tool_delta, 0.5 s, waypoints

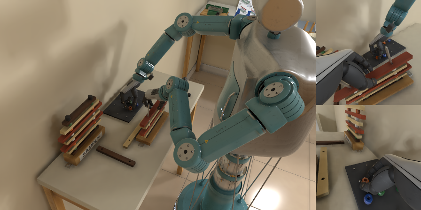R -85 870 997, 14 87 -48, -96 0 -29, 7, tips 16 30 124, 16 60 125, 6 43 74. L 36 758 882, 9 97 23, 92 0 -39, 22, tips 15 -28 124, 21 -64 126, 4 -65 125. Camera 892, 4 65 76, 100 -6 0

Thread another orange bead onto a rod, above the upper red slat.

R500500500500500500493t501520493i503482493m500500495 L504489476500500500512t500506500i500493500m500494500
